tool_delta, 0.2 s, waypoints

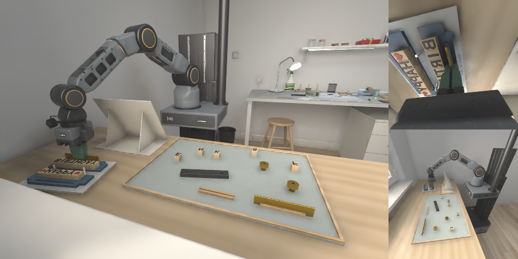R -377 269 539, -5 100 1, 15 -1 99, 2. Base. Camera 312, 0 33 94, 100 1 0

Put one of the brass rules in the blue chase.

R498500504500500500498 B500500500
